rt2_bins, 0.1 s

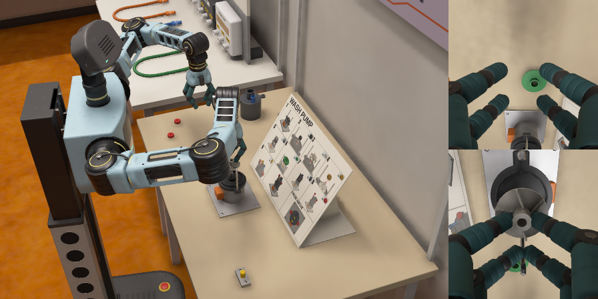R 419 -4 161, -2 -2 -100, -98 -17 2, 13, tips 19 -16 131, 19 14 131, -19 7 128, -19 -7 128. L 358 265 204, 0 0 -100, 98 18 0, 29, tips 19 23 131, 19 -23 131, -19 -23 131, -19 22 131. Base. Camera 261 -1357 1277, 8 78 -62, 99 -14 -4

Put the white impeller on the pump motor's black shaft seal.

0 128 128 127 128 128 128 255 128 128 128 128 128 128 128 128 128 128 128 128 128 128 128 128 128 128 188 128 128 128 128 128 128 128 128 128 128 128 128 128 128 128
